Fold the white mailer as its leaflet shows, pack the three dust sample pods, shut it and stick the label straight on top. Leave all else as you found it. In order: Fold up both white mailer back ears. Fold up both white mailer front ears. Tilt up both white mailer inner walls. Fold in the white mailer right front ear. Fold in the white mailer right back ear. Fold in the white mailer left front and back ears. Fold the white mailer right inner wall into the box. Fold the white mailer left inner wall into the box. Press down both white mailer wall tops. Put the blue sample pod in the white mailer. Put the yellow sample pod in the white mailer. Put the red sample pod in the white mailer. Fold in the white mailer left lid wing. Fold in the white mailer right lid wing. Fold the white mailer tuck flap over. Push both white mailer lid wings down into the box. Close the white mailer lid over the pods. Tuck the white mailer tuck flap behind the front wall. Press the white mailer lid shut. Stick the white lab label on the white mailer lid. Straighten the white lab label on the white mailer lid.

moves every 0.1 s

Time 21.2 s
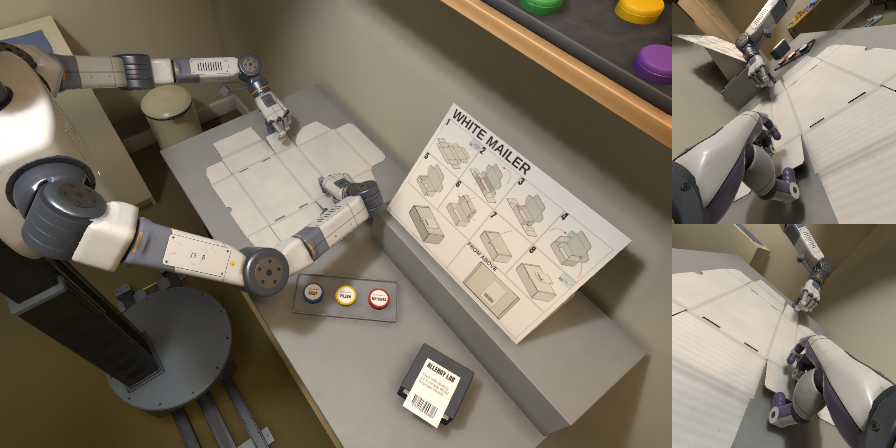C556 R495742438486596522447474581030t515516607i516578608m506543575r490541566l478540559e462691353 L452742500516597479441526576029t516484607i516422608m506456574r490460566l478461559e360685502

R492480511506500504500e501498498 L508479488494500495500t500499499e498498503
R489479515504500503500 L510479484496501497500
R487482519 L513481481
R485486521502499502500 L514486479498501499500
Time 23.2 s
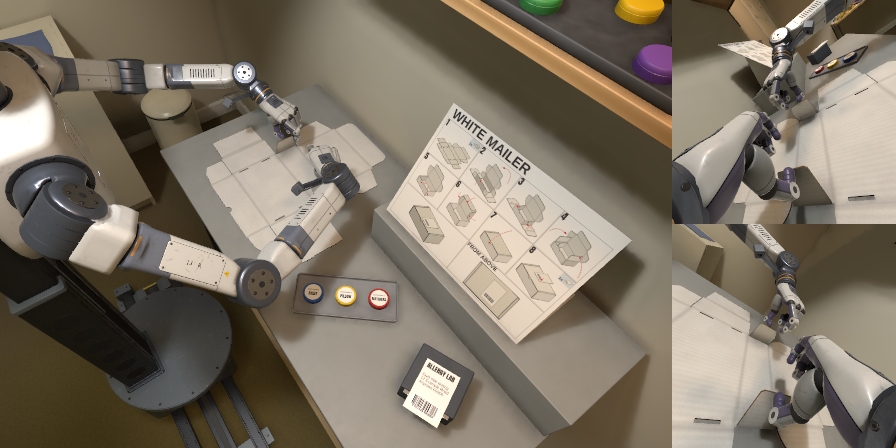C556 R486729455487592537469460586030t516515607i516578608m506543575r490541566l478540559e458696349 L464729485531592475429540558029t516484607i516422608m506456574r490460566l478461559e354688502

R494477472494493498500 L472477505504507505500
R481488461493493497500 L457488497505507506500
R471497454493493496500 L446497490506507506500e459489518
R468501452493493496500 L444500487506507506500e458488516
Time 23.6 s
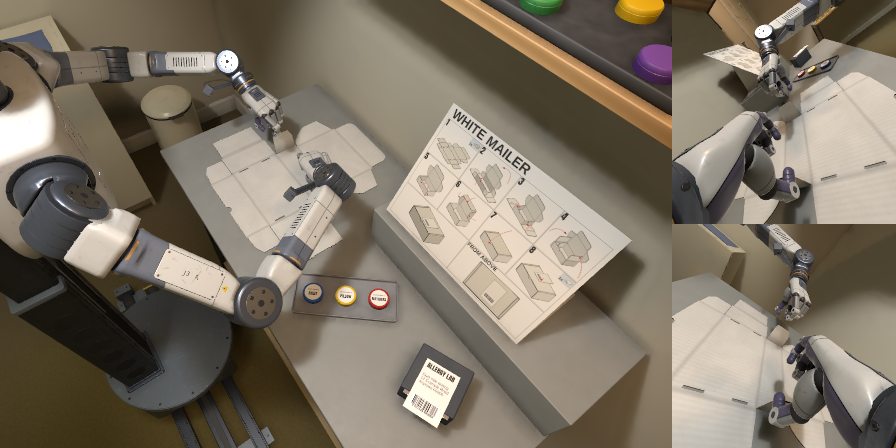C556 R479724440489595528460470586030t515515607i516578608m506543575r490541566l478540559e460693338 L448724484522595480432530567029t516484607i516422608m506456574r490460566l478461559e344683508

R468503453492493497500 L445503487506508506500e459487513
R468504453492492498500 L445504488505508506500
R469505453492492497500 L445505488505507506500
R469508453493493497500 L445508487505507506500
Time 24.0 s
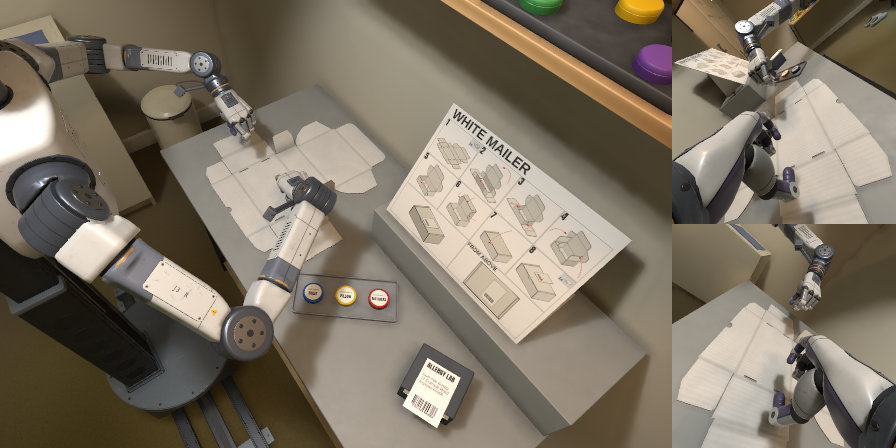C556 R467726421491598517450481585030t515515607i516578608m506543575r490541566l478540559e458690321 L427726479513598486437520575029t516484607i516422608m506456574r490460566l478461559e328678512

R470518457494494498500 L449518487505506505500
R472529463496496499500 L455529488503504504500
R477542471 L464542489502502502500
R482545478499499500500 L473546491
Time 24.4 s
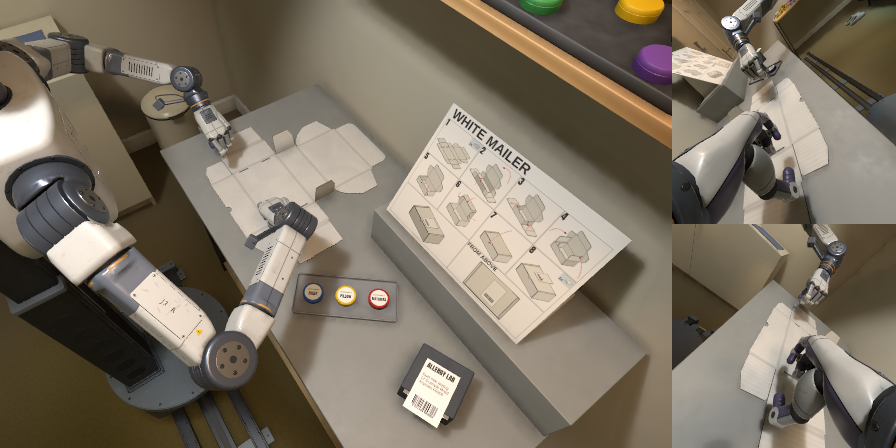C556 R457738408492599513446485583030t515515607i516578608m506543575r490541566l478540559e452688307 L410738474509599489440514579029t516484607i516422608m506456574r490460566l478461559e316677512

R489533487 L484533494500501500500
R496515495 L494514498
L500502500
hold
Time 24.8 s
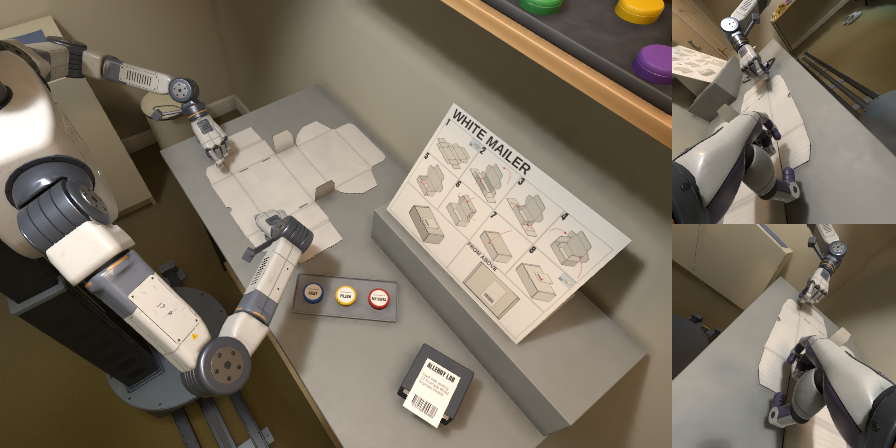C556 R455744405492599512446485583030t515515607i516578608m506543575r490541566l478540559e449690305 L408744473509599489440514579029t516484607i516422608m506456574r490460566l478461559e313679510

hold
R499506501 L501507499e503501501
R499513502e500503504 L502513498
R498516502 L502516498
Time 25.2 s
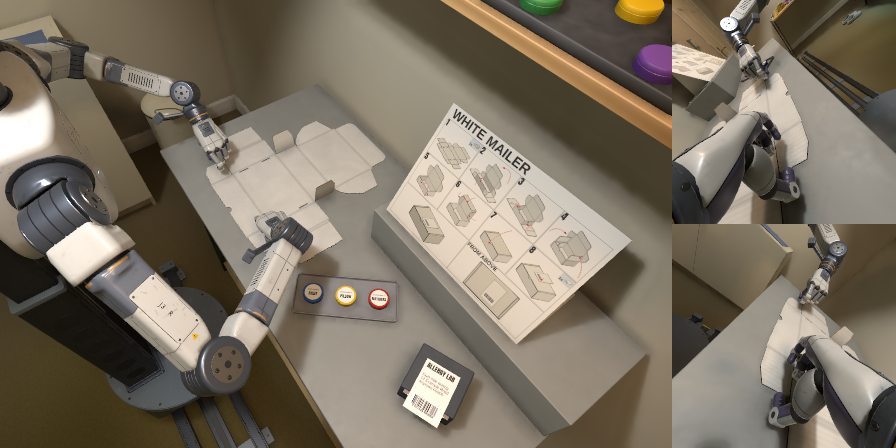C556 R455747406492599512446486583030t515515607i516578608m506543575r490541566l478540559e449691306 L408747473509599489440514579029t516484607i516422608m506456574r490460566l478461559e314680510

R499513502 L502512498
R498508503 L502508497
R497504504 L502503496
R496502505 L503501495
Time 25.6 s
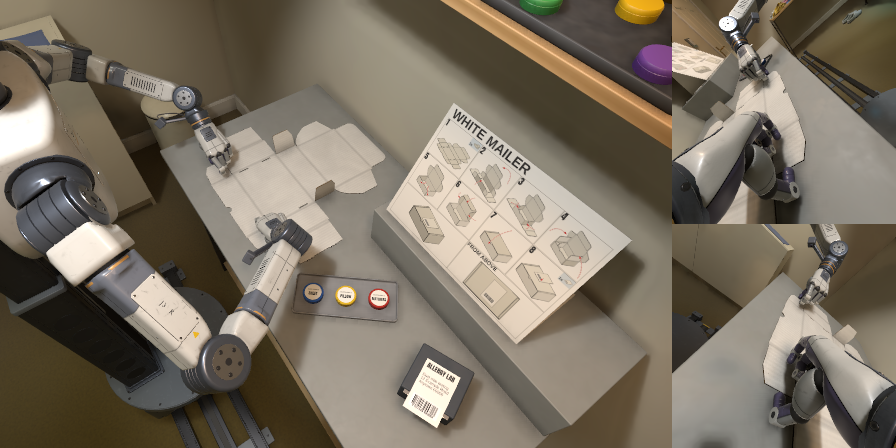C556 R455749407493599512446486583030t515515607i516578608m506543575r490541566l478540559e449692307 L409749472509599489440514579029t516484607i516422608m506456574r490460566l478461559e316682509

R496502505t501501500 L504501495
R497502504
hold
hold
R498500502501500501500t500501499 L501498499499500500500t499500500
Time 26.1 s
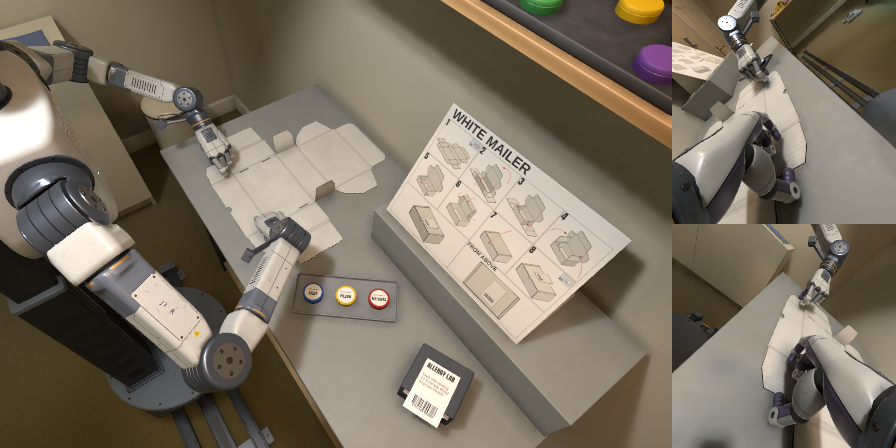C556 R454749408493599512446486583030t516515607i516578608m506543575r490541566l478540559e449692308 L409749471509599490440514579030t516484607i516422608m506456574r490460566l478461559e316682509

R498497502502500502500 L501496499498500499500
R499495502503500502500t500502499 L501494499497500498500t499499500
R499494501503500502500 L501494498497500498500
R499494501503500502500 L501494498497500498500
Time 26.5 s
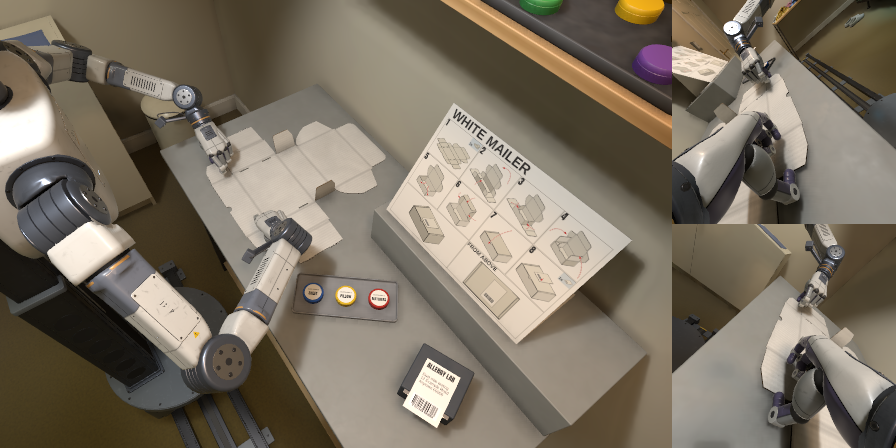C556 R454748408491598515446483582030t516515607i516578608m506543575r490541566l478540559e448692307 L410747471510599487440517578031t516486608i516422608m506456574r490460566l478461559e315682509

R498493501503500502500 L501493497497500498500t500497499
R498491502504500503500 L501491497496500497500t500497498
R498488503506500504500 L502488496494500496500
R496484505507500505500 L503484495493500495500t500496498
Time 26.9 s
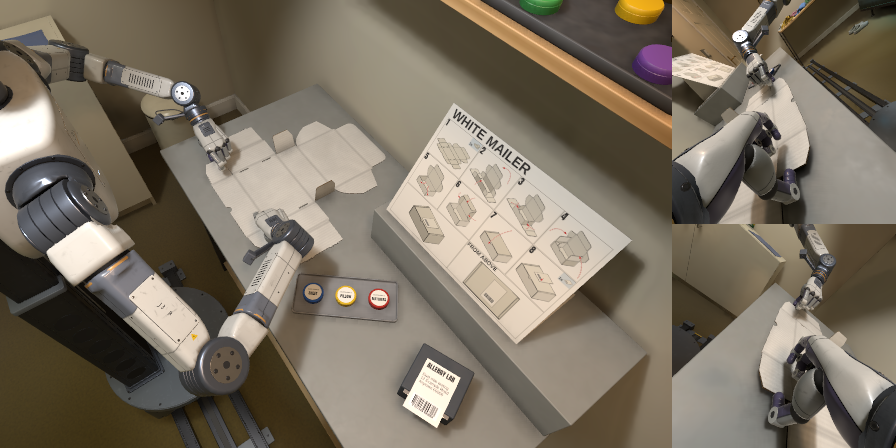C556 R454744408487597520447476581030t516515607i516578608m506543575r490541566l478540559e448691306 L410744470514597481441523577031t516486608i516422608m506456574r490460566l478461559e314681509

R495481507508500505500 L504482493492500494500
R492479511506499504500t499503498 L507480489494500495500
R489480514504499503500 L510480485t499496498
R487482518 L513482481497501499500
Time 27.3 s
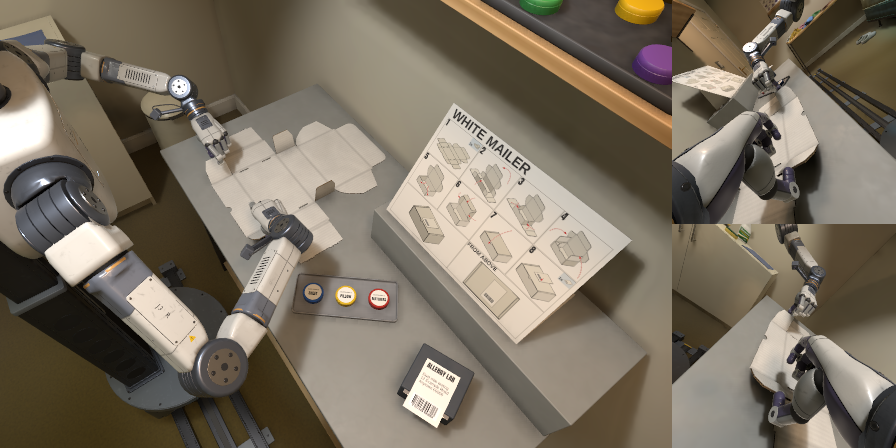C556 R451736412483595526448469580029t516517607i516578608m506543575r490541566l478540559e448691305 L412735467519595476442531576028t516483606i516422608m506456574r490460566l478461559e313680509

R485486521502500502500t499503499 L514486479
R484492524t500501499 L515493478498501499500
R484497525502500502500 L517498477498500499500t500502500
R485504524502502502500t500498501 L517504477497498498500t500503501
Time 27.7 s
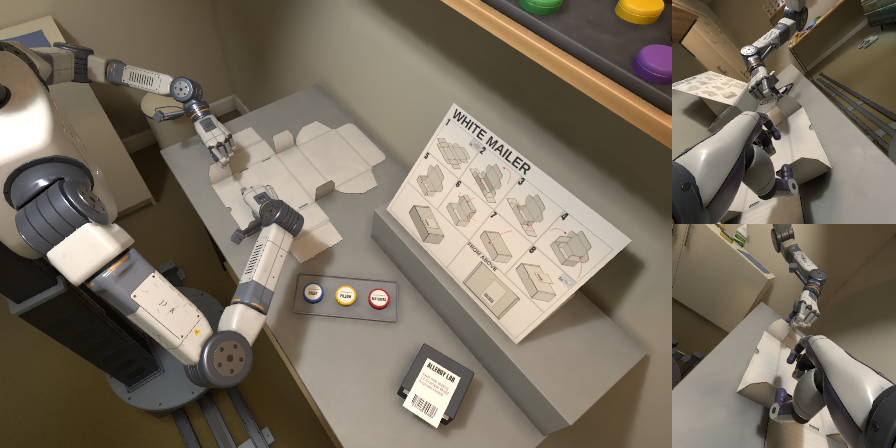C556 R445731420482594528448467579025t516521605i516578608m506543575r490541566l478540559e449693310 L418731459520594474443533575025t515479605i516422608m506456574r490460566l478461559e318682509

R486510524503504502500t500496501 L517509479497495498500t501504501e512512495
R488517522504508503500t500494502 L516516482496491498500t501506502
R490519521505512503500t500495501 L516519484496488497500t501505501
R493519516506516503500t500497501 L512520487495485495500t500503501
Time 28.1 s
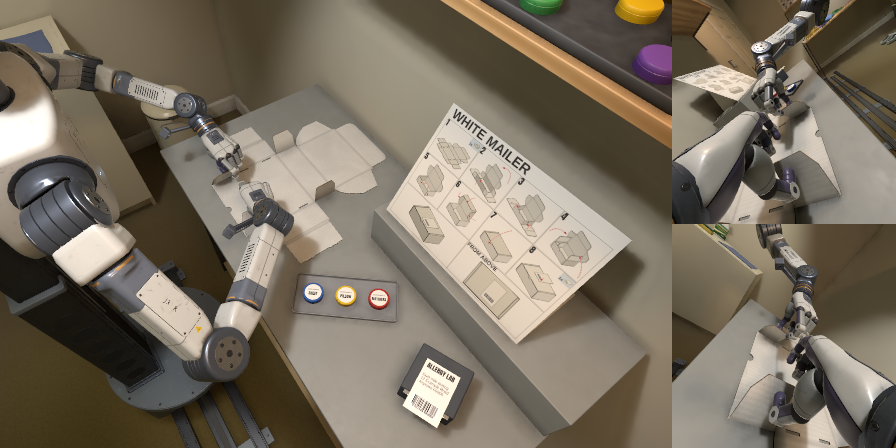C556 R441737428483592534459462583030t516516607i516578608m506543575r490541566l478540559e445699313 L424737452526593473435538566030t516484607i516422608m506456574r490460566l478461559e321687506

R494521512507517502500 L509521490496484494500t500502500
R496520509506515502500 L507520493496485495500
R498514507504511501500 L505514496497489497500
R502496500501505500500 L500497502499495499500
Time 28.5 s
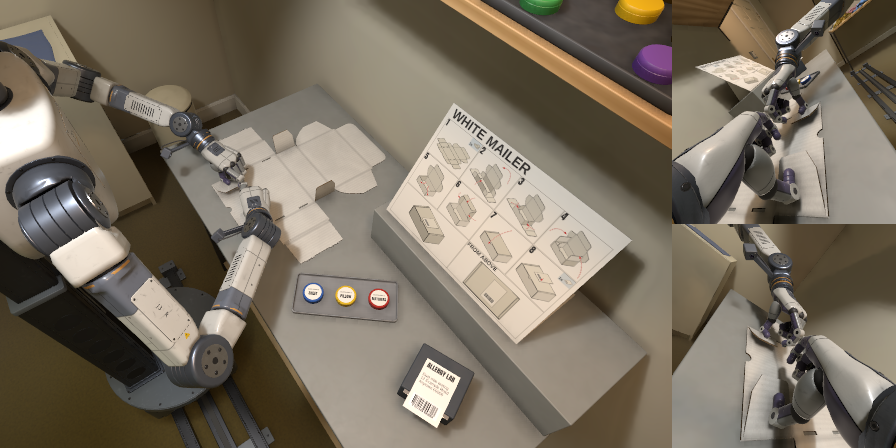C556 R440743432487590543475455586031t516514607i516578608m506543575r490541566l478540559e437704312 L427743450536590474427545552031t516485607i516422608m506456574r490460566l478461559e318693502

R506478491498499499500 L494479509502501501500
R509466486497496498500t501501499 L490466513503504503500
R510465485496494498500 L489464514503505503500t500500499
R512465484495494499500 L490464516503506504500t500499500
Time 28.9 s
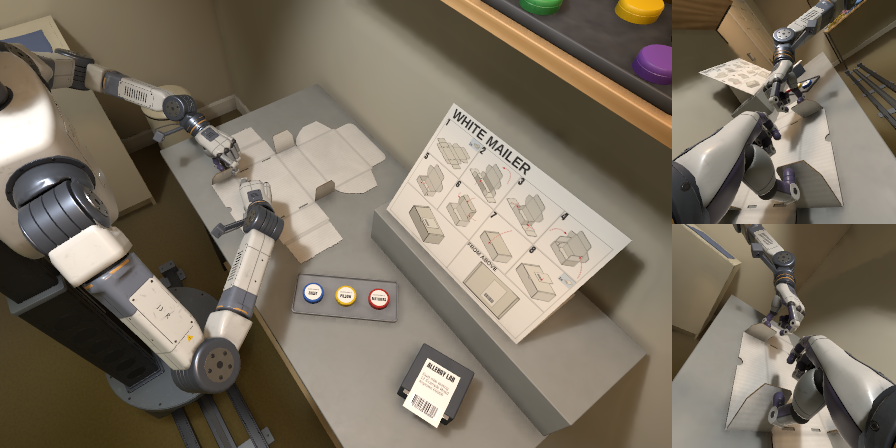C556 R443731427488591538470460586030t516516607i516578608m506543575r490541566l478540559e442699309 L423731454532591475428540557031t516485607i516422608m506456574r490460566l478461559e316686506

R517468483495493499500 L491468522503506504500
R530479481494492498500 L494479535505508506500
R544492480492491496500 L497492548506509506500
R554501479491491496500 L500501558507510507500
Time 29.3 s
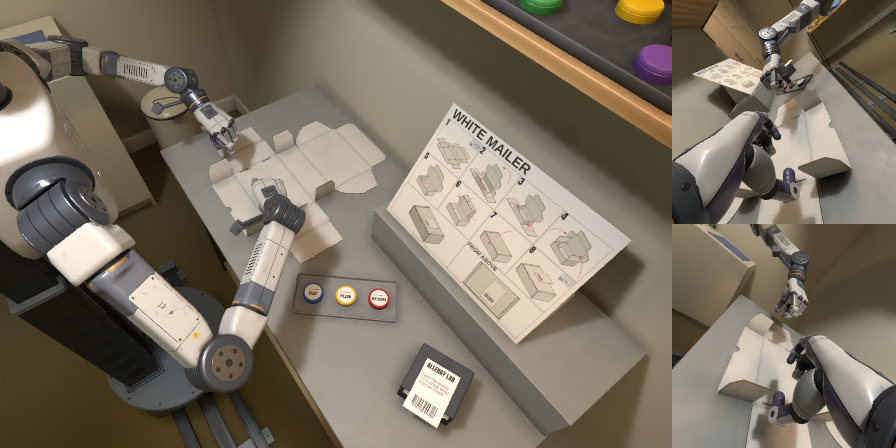C556 R456724419488595529460469586030t516516607i516578608m506543575r490541566l478540559e450691307 L420725469523595479432531567030t516484607i516422608m506456574r490460566l478461559e315679511

R557504479491490496500 L501504561507510507500
R556505479491490496500 L501505560507510507500e517490507
R555507479491490495500 L500507559507510506500
R550516478492492496500 L497516555507508506500
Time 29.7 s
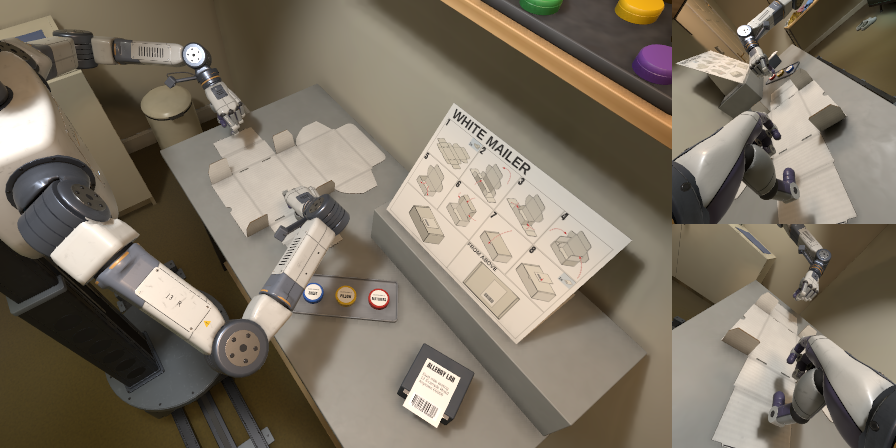C556 R477727411490598517447481583030t516516607i516578608m506543575r490541566l478540559e457687313 L420727492513598485440519577030t516484607i516422608m506456574r490460566l478461559e321675513

R543528478493493497500 L495528549506507505500
R531542479496496498500 L492541536
R519547482 L490547525
R509535488 L492535512
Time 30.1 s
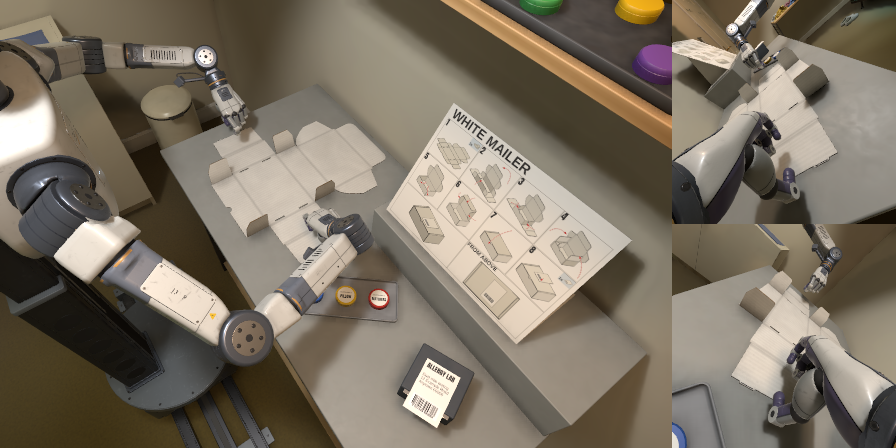C556 R488742403491599512443485581030t516516607i516578608m506543575r490541566l478540559e459688318 L416742505508599488443515581030t516484607i516422608m506456574r490460566l478461559e325679512

R503516494 L496516505501500500500
hold
hold
hold
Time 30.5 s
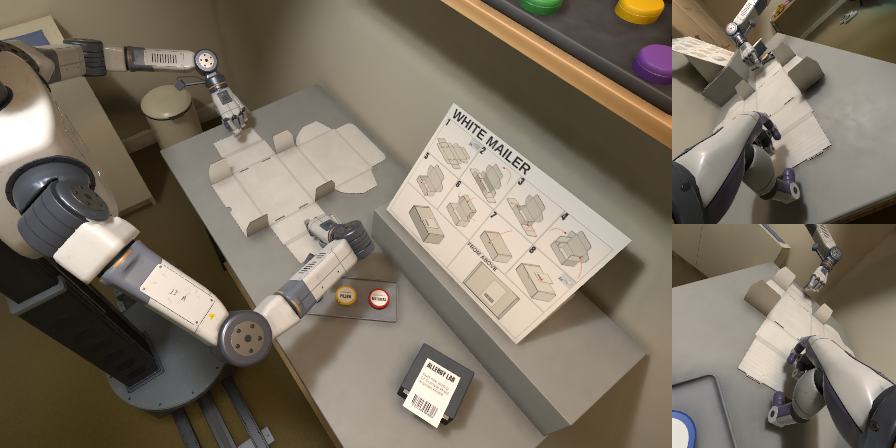C556 R489744402492599512443485581030t516516607i516578608m506543575r490541566l478540559e458689318 L416744505508599489443514581030t516484607i516422608m506456574r490460566l478461559e326680511

R499507502 L501507499
R499513503 L502513498
R498516503 L502516498
R499512503 L503513498
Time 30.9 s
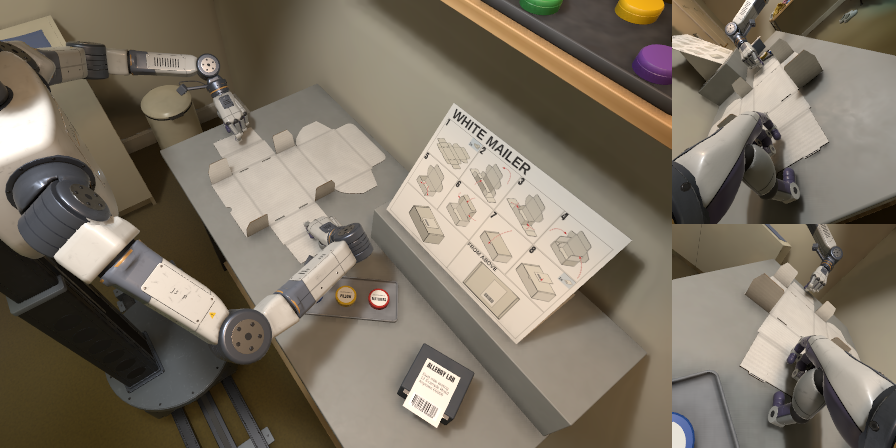C556 R488748403492599512443486581030t516516607i516578608m506543575r490541566l478540559e457691320 L417748505508599489443514581030t516484607i516422608m506456574r490460566l478461559e327682510

R498508503 L503508497
R497503504 L503503495
R495502506t499500500 L503501494
R495502507 L504501494
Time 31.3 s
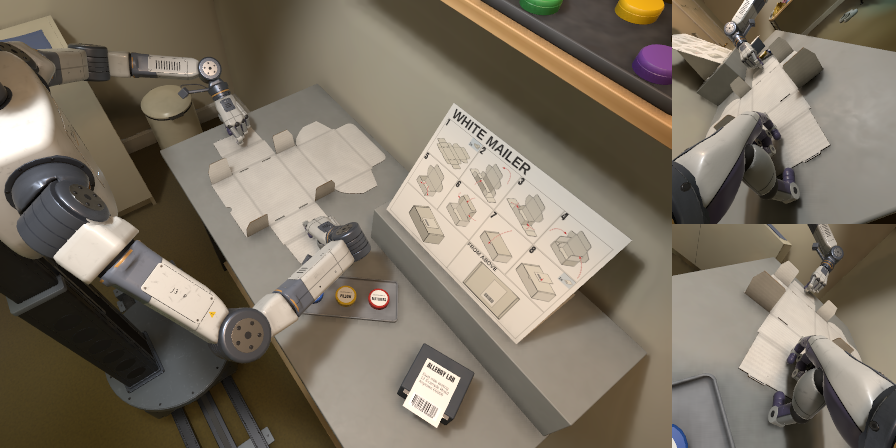C556 R487749405492599512443486581029t516516607i516578608m506543575r490541566l478540559e457691321 L418749503508599489443514581030t516484607i516422608m506456574r490460566l478461559e328683510

L503501497
Lt500499500
Lt500499499
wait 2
R499500501 L501499498
R499497501 L501496498
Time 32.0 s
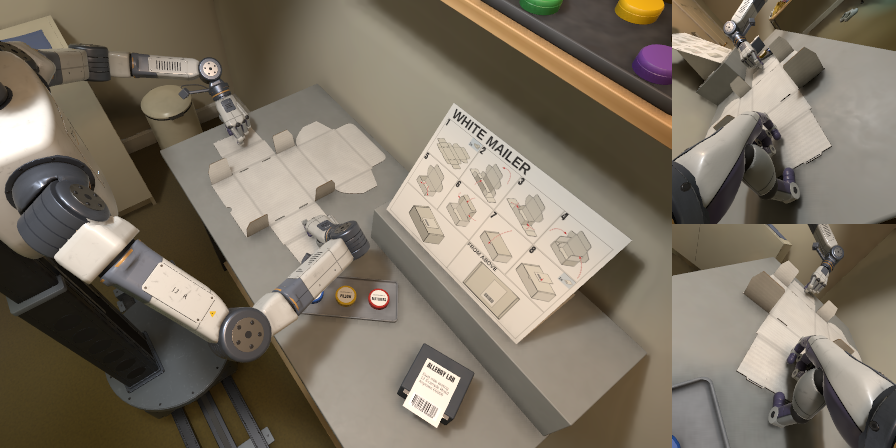C556 R487749405492599512443486581030t516515607i516578608m506543575r490541566l478540559e457692321 L418749503508599489443513581030t516484607i516422608m506456574r490460566l478461559e328683510

R499495501t500501500 L502493498t499499499
R499493502 L502492498e500494504
R498492502t500502499e504495498 L501492498
R498491503 L501491498
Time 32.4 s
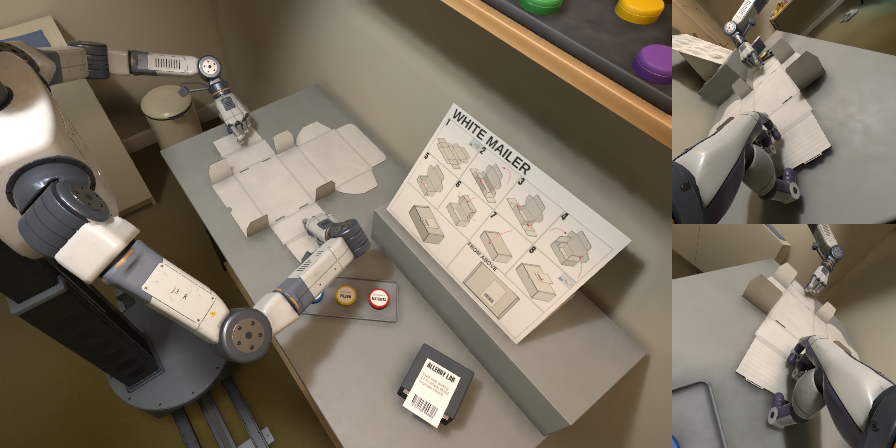C556 R487747405492599512443486581031t516515608i516578608m506543575r490541566l478540559e457691320 L418747503508599489443513581030t516484607i516422608m506456574r490460566l478461559e328681511

R497489503 L502489497
R496487505t499503499 L504487495t500498499
R494483508t499503498 L506483492
R492480511 L508480489
